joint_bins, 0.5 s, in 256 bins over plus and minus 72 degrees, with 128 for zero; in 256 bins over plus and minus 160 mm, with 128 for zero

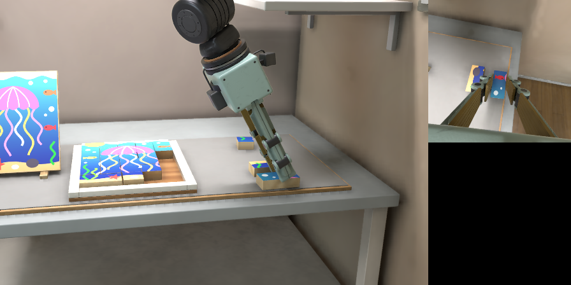R joints 35 48 109 -78 22 -56, 645 -588 797, 3 -47 -88, -100 -6 0, 38. Torso joints 75. Base. Camera -298 -250 1164, 93 -20 -31, -20 -98 2

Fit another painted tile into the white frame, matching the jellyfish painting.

122 124 121 161 142 115 42 128 128 128 128
